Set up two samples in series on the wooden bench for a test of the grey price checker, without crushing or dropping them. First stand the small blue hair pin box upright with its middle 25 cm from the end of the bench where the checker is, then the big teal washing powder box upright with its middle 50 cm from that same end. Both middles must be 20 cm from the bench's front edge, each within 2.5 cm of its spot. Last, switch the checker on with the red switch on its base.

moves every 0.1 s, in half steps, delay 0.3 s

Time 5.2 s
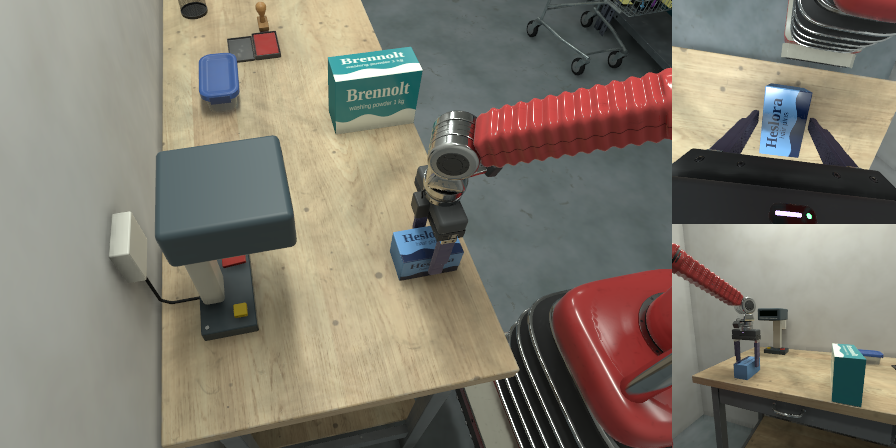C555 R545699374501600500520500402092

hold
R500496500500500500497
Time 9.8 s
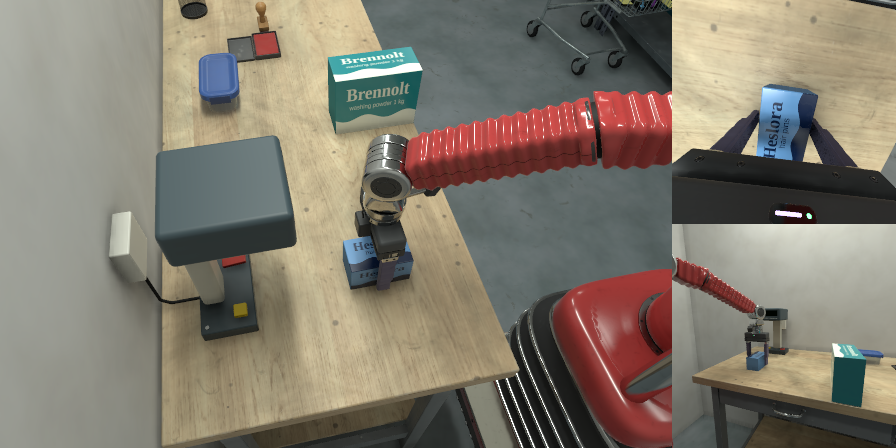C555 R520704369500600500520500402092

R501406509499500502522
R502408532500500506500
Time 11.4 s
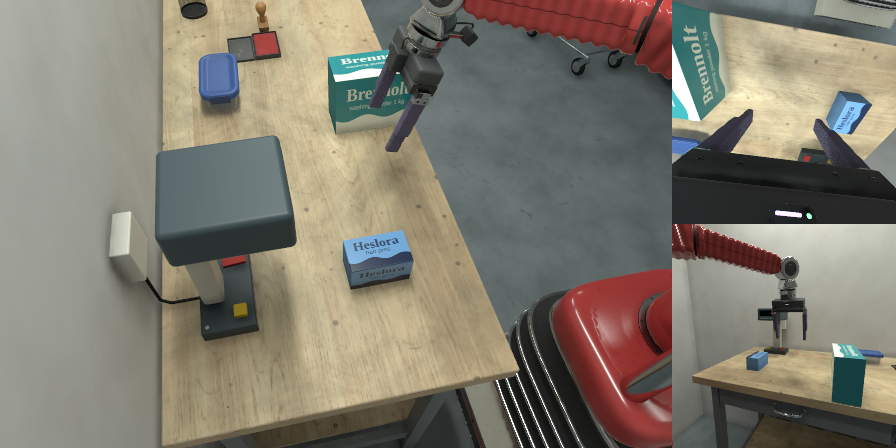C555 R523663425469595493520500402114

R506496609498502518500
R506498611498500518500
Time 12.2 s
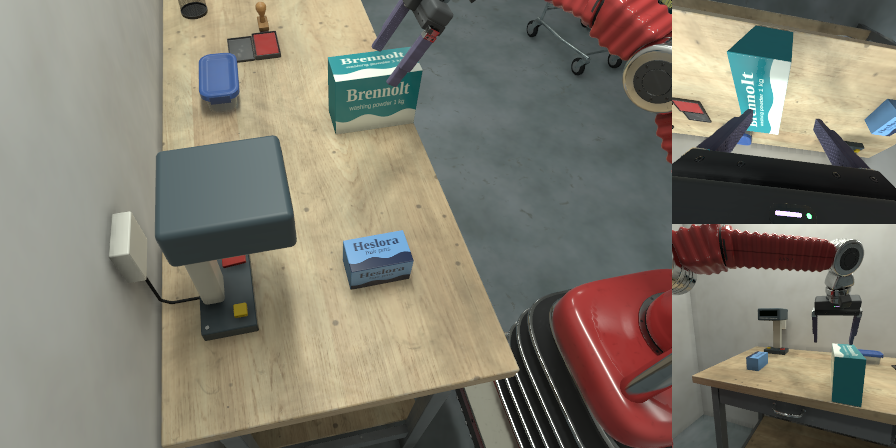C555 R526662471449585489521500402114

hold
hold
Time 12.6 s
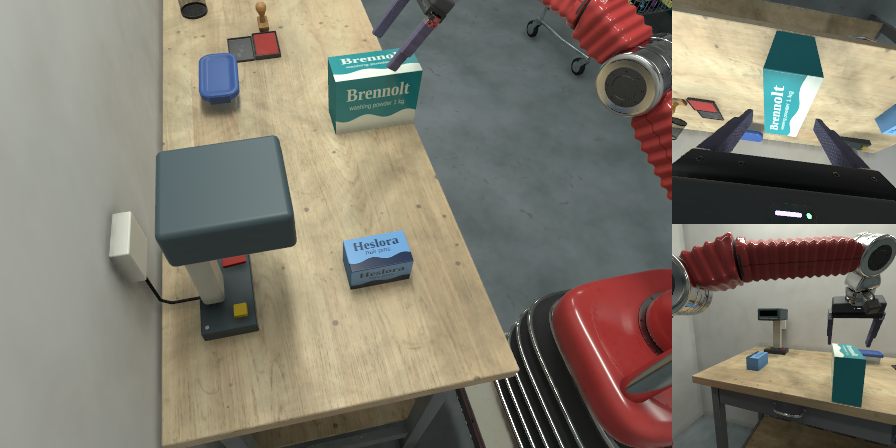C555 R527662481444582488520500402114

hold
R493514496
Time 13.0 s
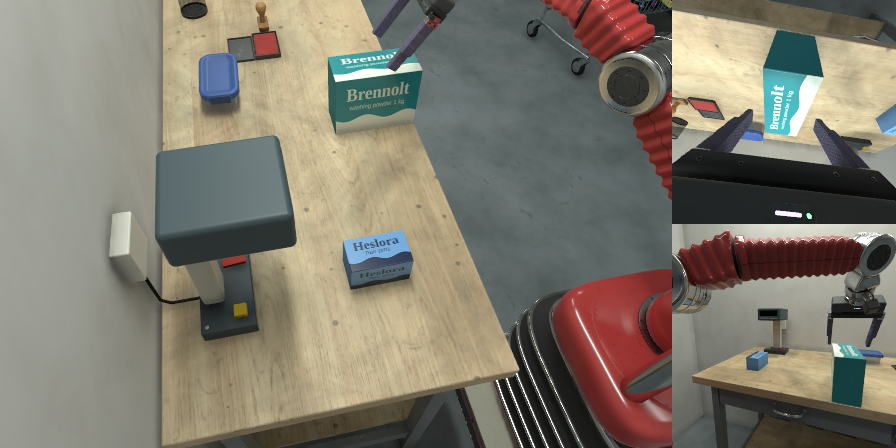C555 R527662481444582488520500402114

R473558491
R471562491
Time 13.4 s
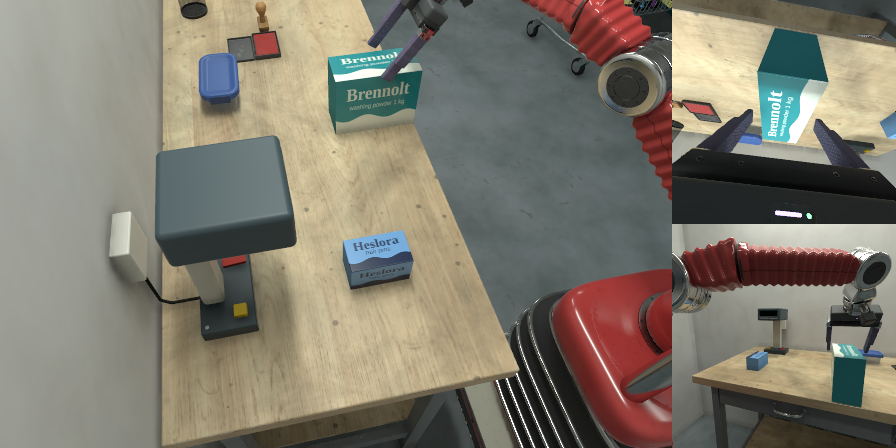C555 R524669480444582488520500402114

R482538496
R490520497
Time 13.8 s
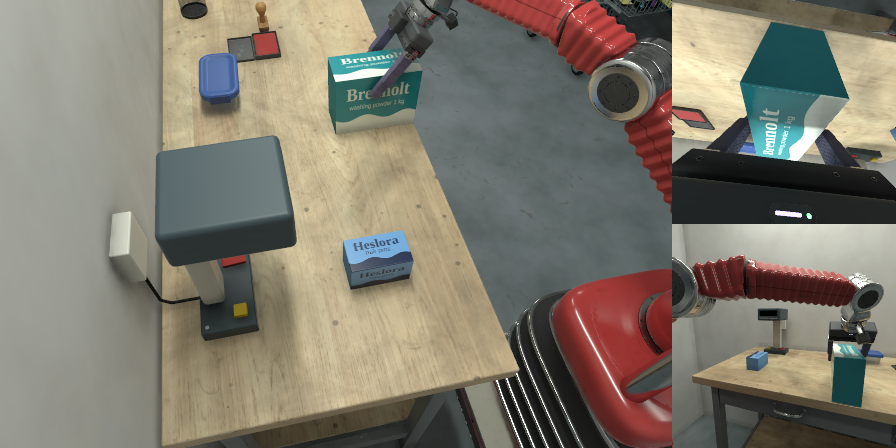C555 R518681479444582488520500402097

R501496498500500500492
hold
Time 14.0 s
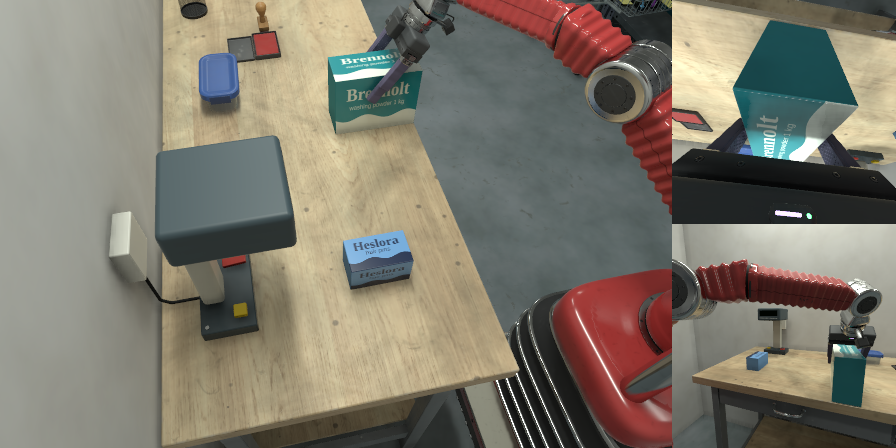C555 R518683479444582488520500402097

R501498498500500500492
hold
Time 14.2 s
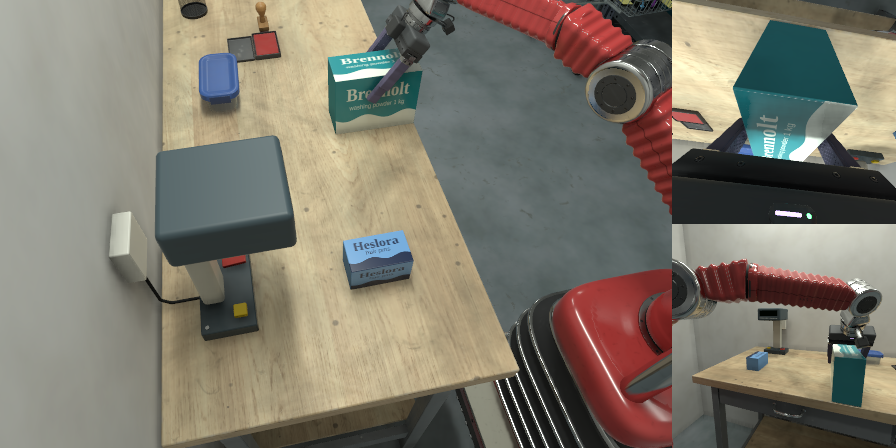C555 R518683479444582488520500402093

R501496498500500500492
R501486498
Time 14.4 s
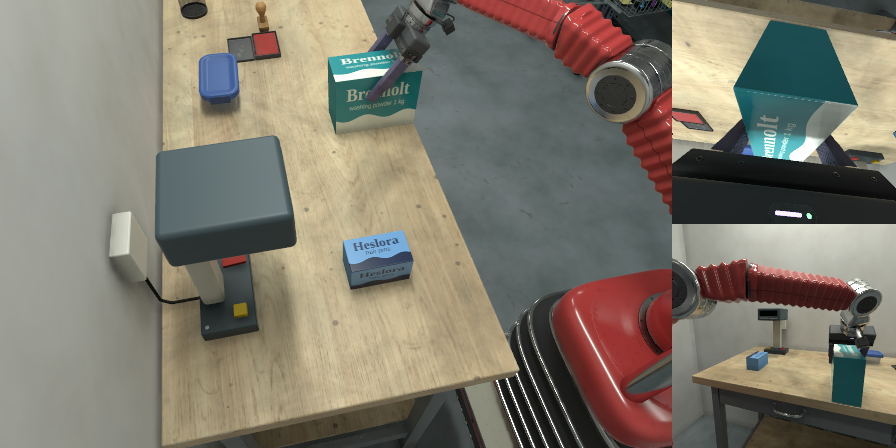C555 R518683479444582488520500402090

R501474498
R500456500
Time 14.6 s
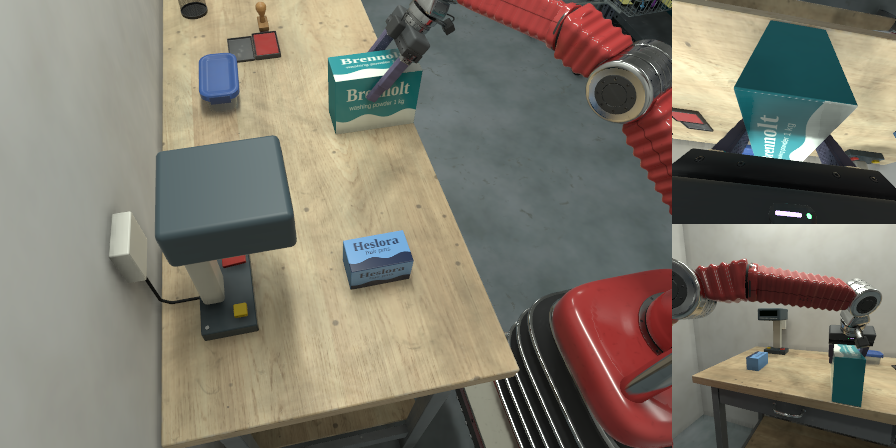C555 R518683479444582488520500402089

R500444500
R502446501
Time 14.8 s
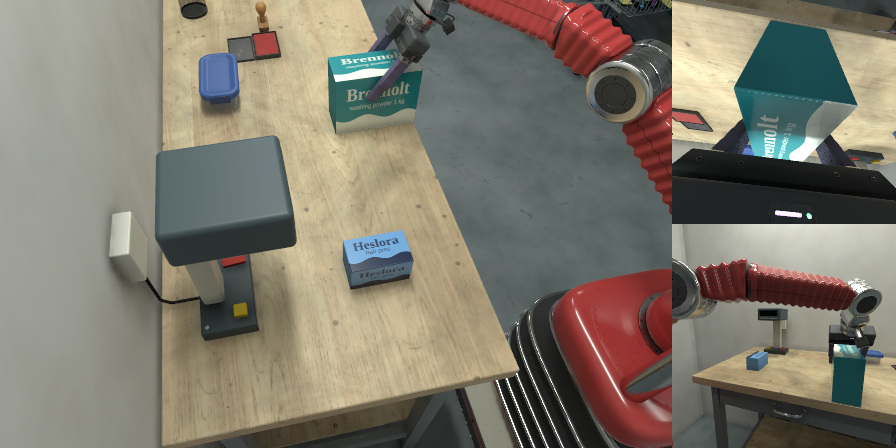C555 R518683478444582488520499402089

R503458499
R502474501
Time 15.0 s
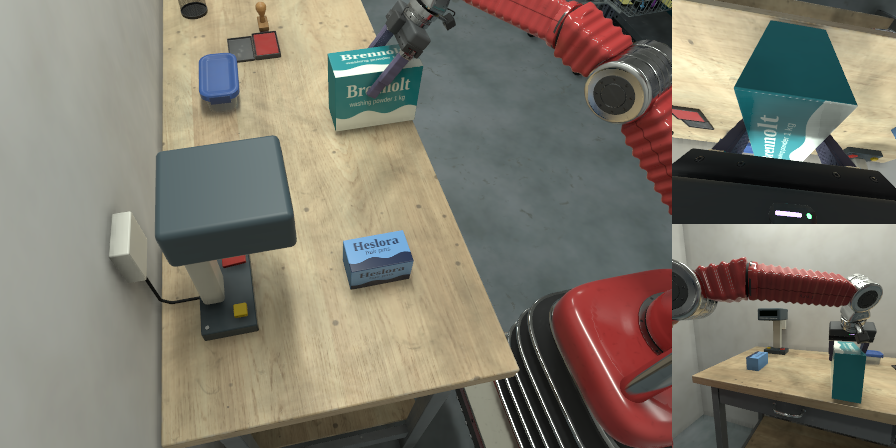C555 R518679479444582488520499402089

hold
hold
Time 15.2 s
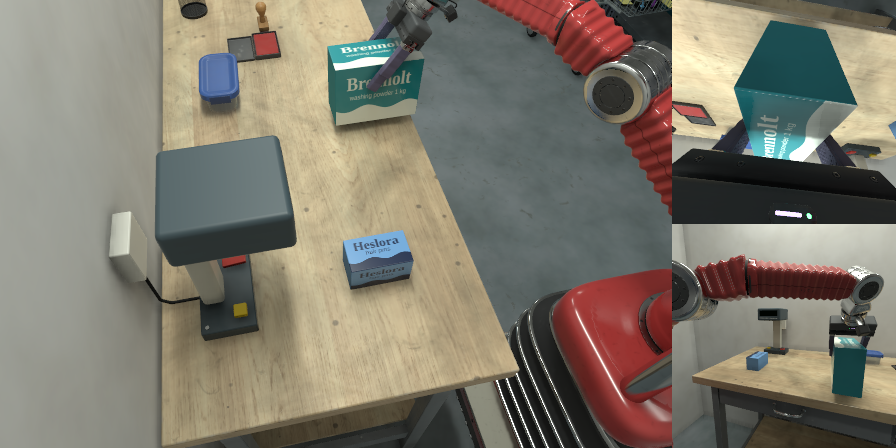C555 R518675478444582488520499402089

R503490499
hold
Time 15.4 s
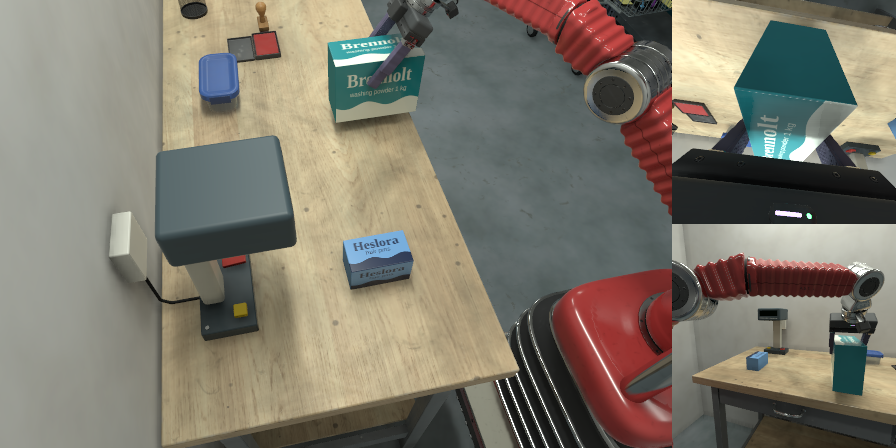C555 R518673479444582488520500402089

hold
R503490499
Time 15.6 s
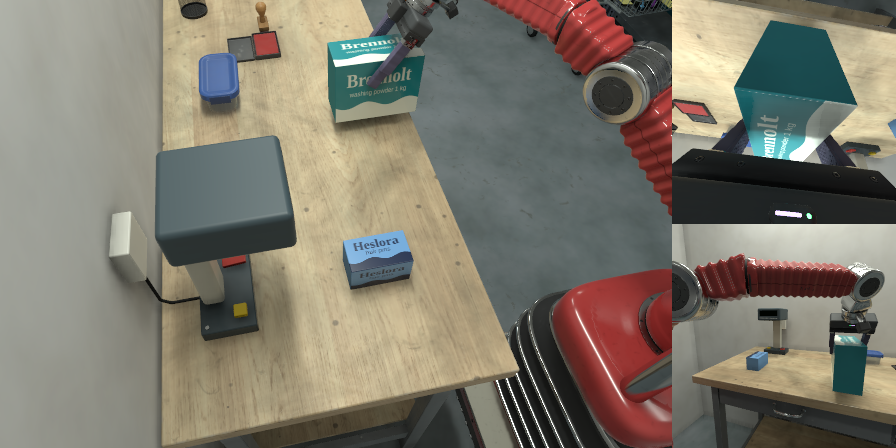C555 R518674479444582488520500402089

R503488497
hold
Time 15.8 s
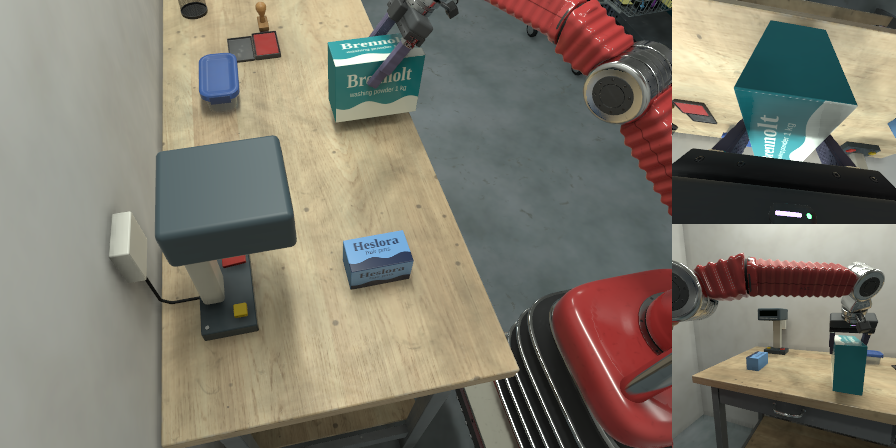C555 R518673479444582488520500402089

hold
hold
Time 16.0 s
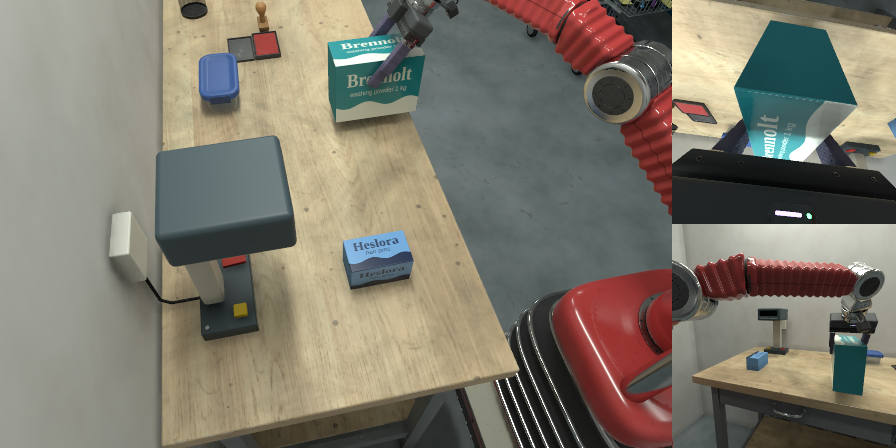C555 R518673479444582488520500402089

R494492479
R490492455
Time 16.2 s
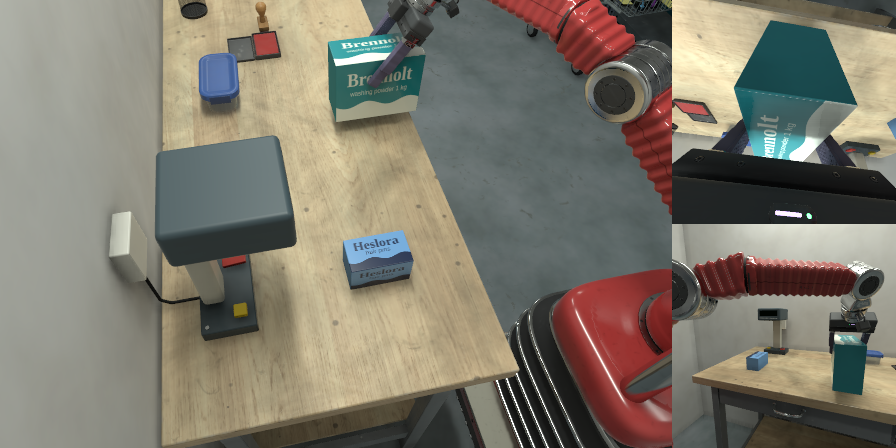C555 R518673478444582488520500402089

R481490424
R477490408
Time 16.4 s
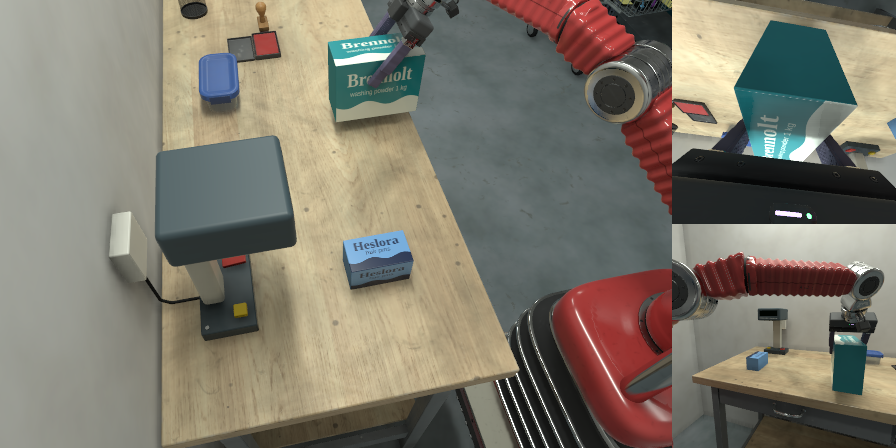C555 R518673478444582488520500402089

R471490396
R473490395
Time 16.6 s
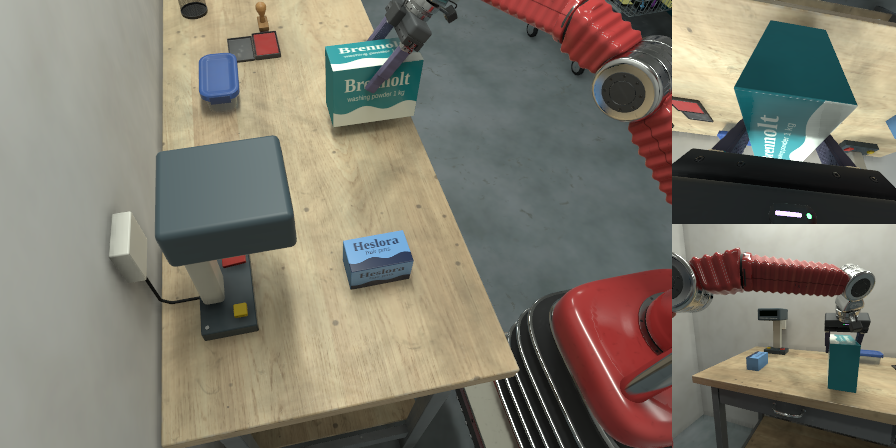C555 R516673473443582488520500402089

R473490395
R473490396
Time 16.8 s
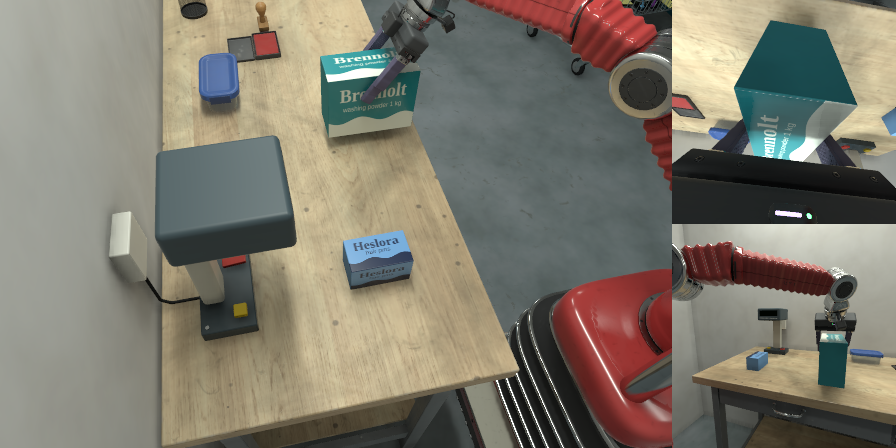C555 R513673463443582489520500402089

R473492401
R477494410
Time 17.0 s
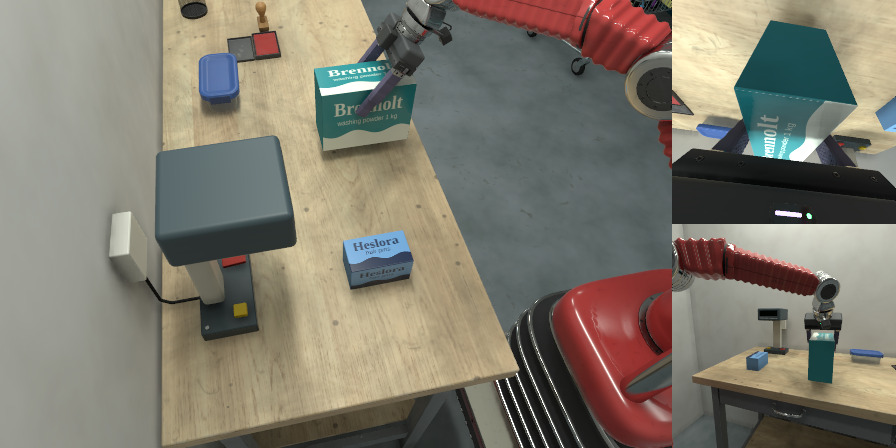C555 R510673452443582489520500402089

R482506433
R490520459
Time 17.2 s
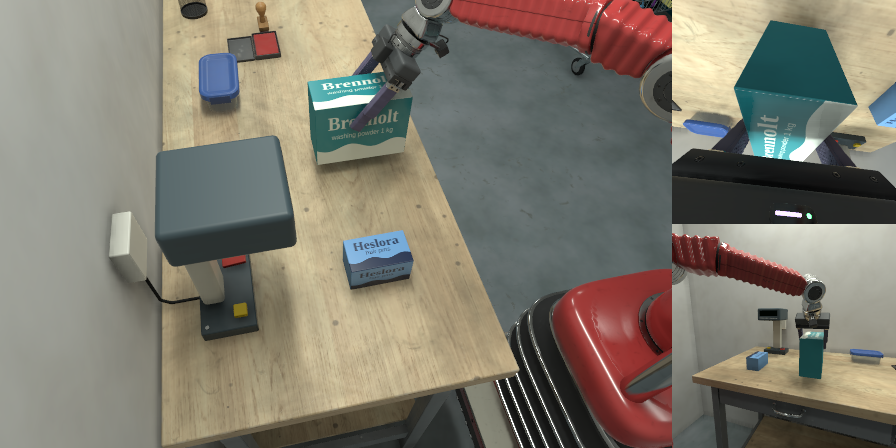C555 R507673442443582489520500402089

R498534480
R502536492
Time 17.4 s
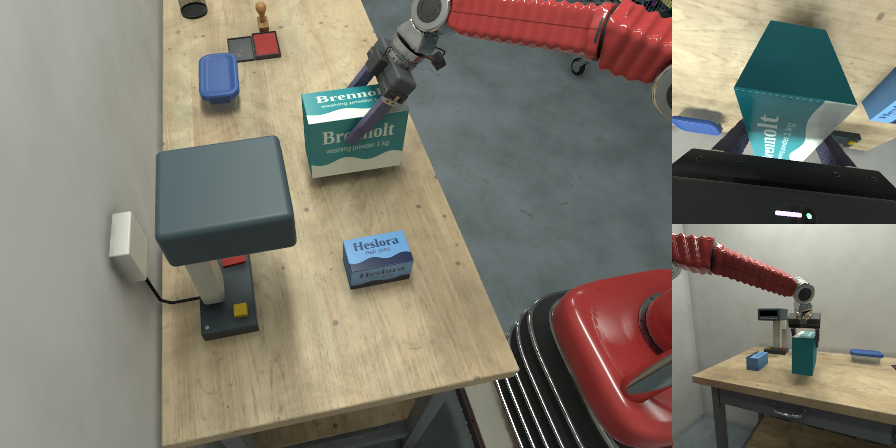C555 R504673433443582489520500402089

R502528501
R500518500500500500520
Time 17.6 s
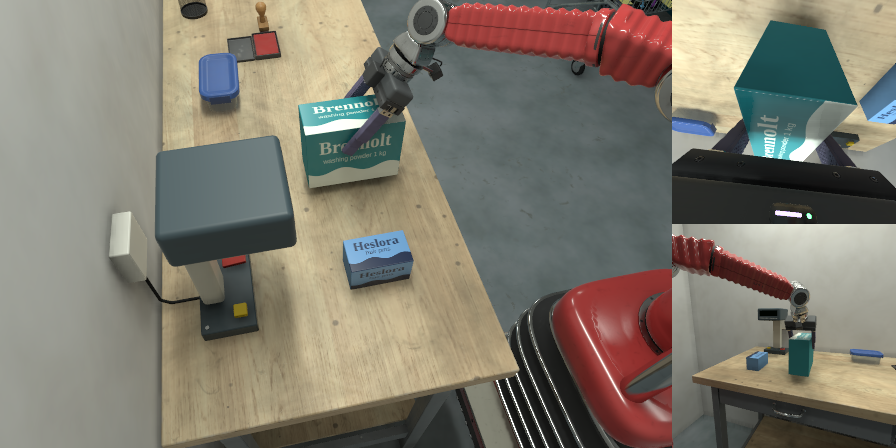C555 R503677429444582488520500402089

R502506501
hold
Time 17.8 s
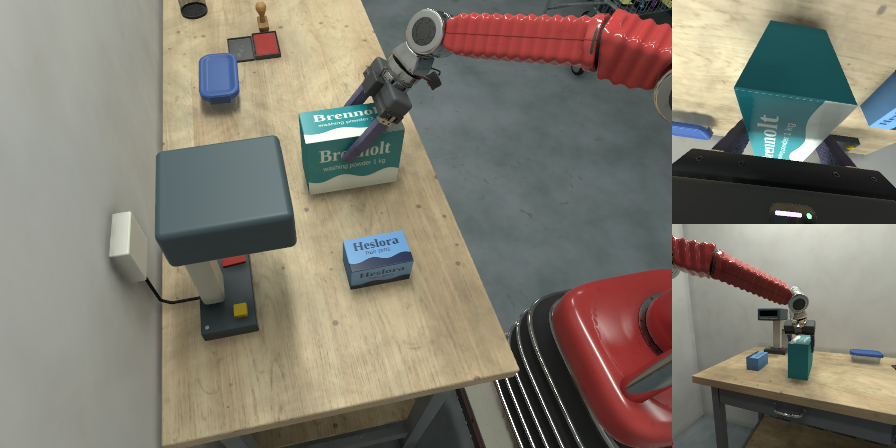C555 R503682429444582488520500402089

R503498499501500498500
hold
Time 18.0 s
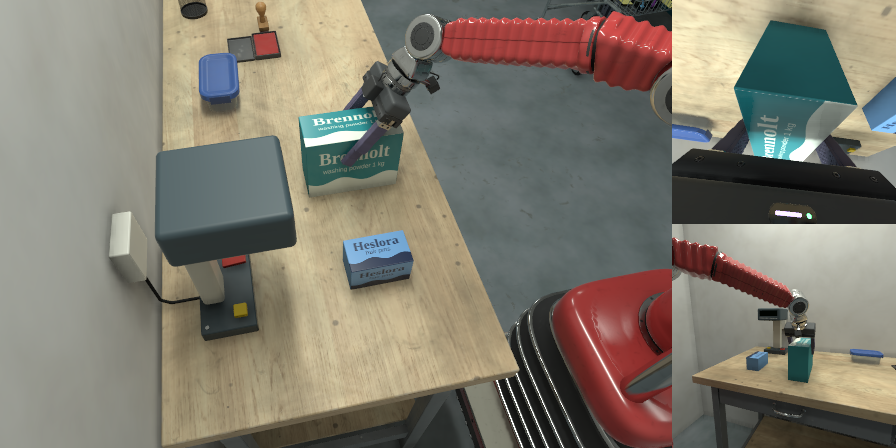C555 R503683429443582488520500402089

hold
hold
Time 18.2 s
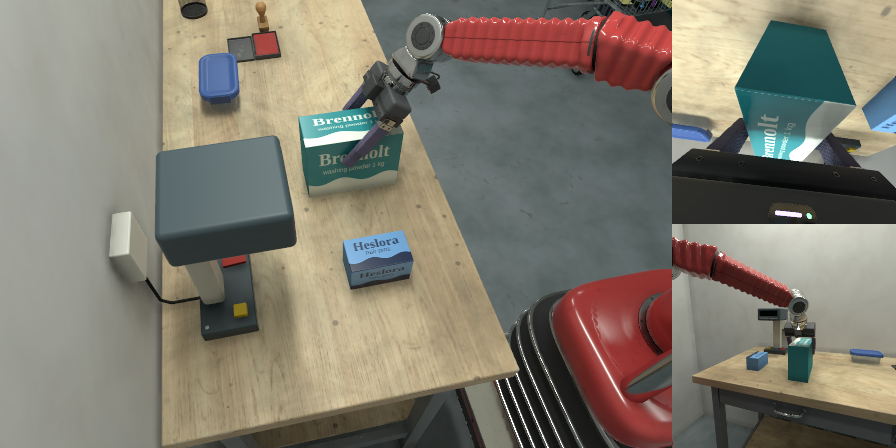C555 R503683429443581488520500402098

hold
hold
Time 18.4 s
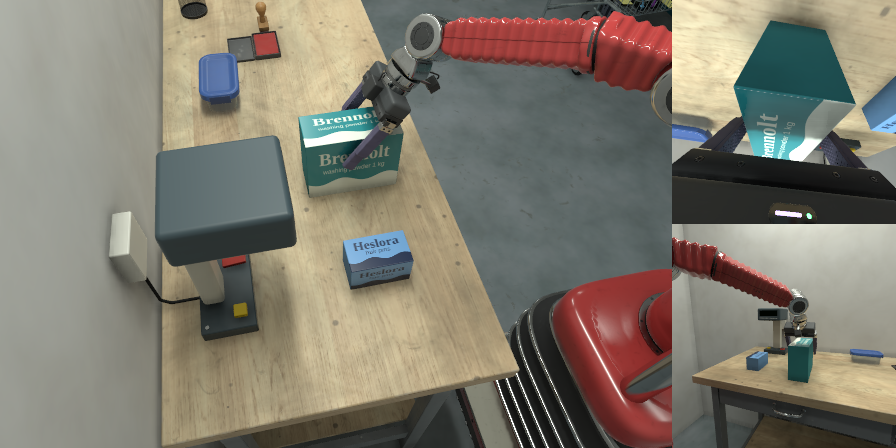C555 R503683429444582488520500402109

hold
hold
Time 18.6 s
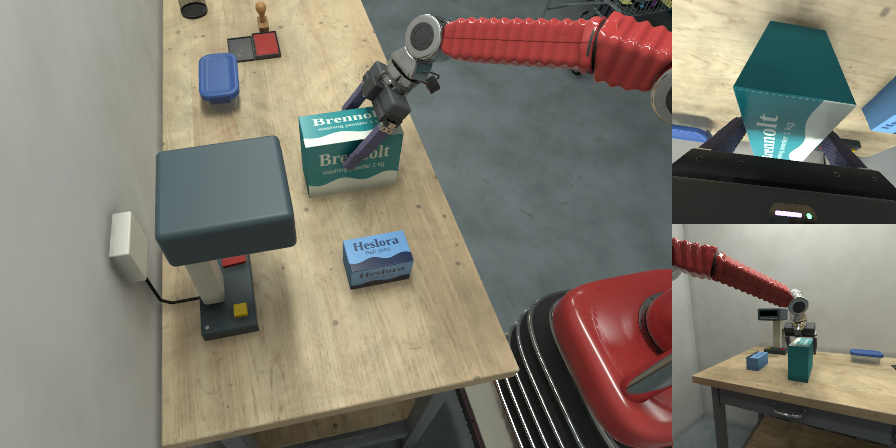C555 R503683429444582488520500402109

R500500500
R500502500
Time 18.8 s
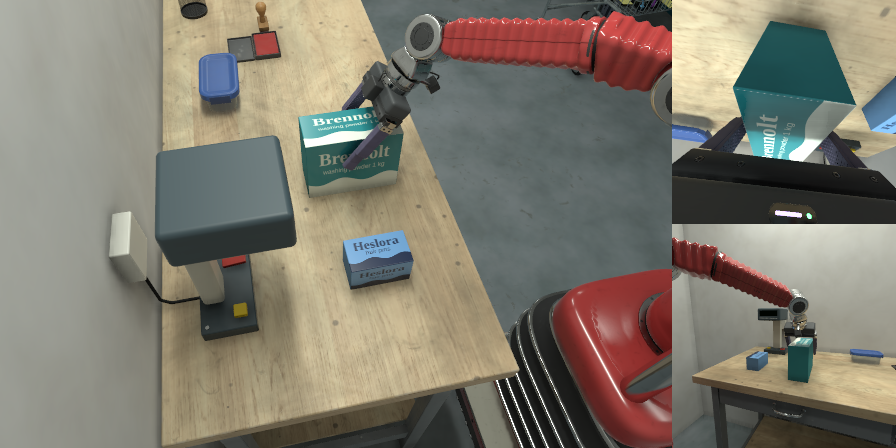C555 R503683429444582488520500402109

hold
hold
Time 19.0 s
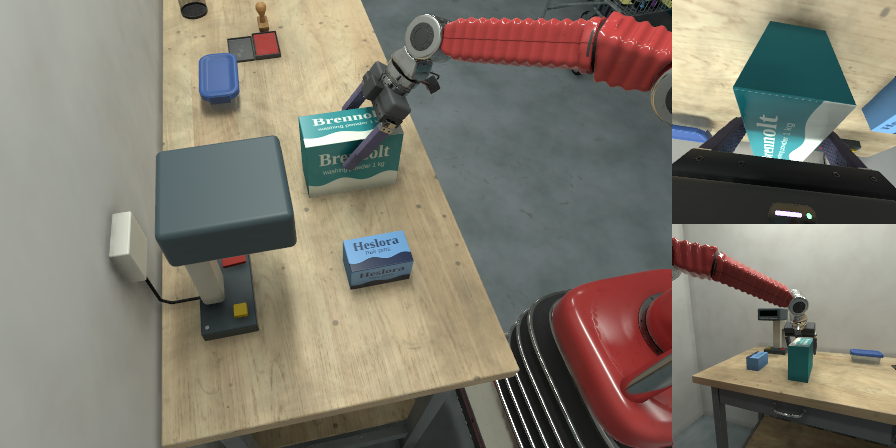C555 R503683429444582488520500402109

hold
R510474501
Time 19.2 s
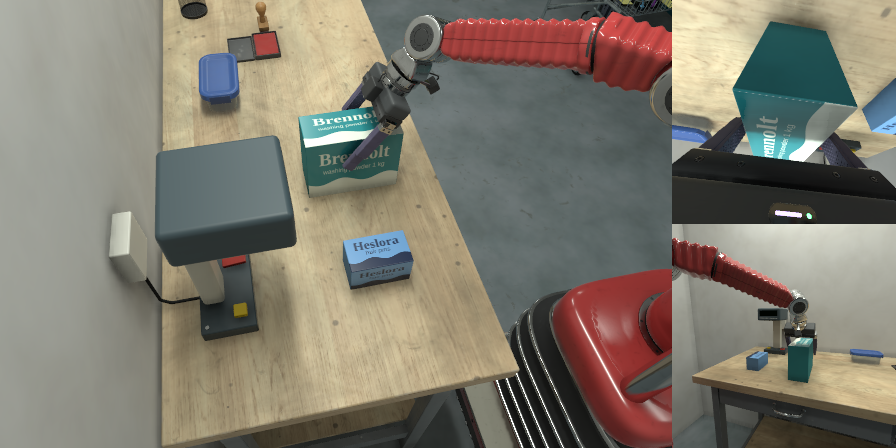C555 R503684429444582488520500402109

R522448505
R533416509
